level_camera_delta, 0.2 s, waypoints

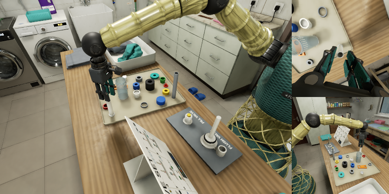R -191 464 538, 0 100 0, -38 -1 -92, 33. Camera 612, -2 67 74, 100 3 0

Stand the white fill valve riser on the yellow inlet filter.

R497515501500499499500
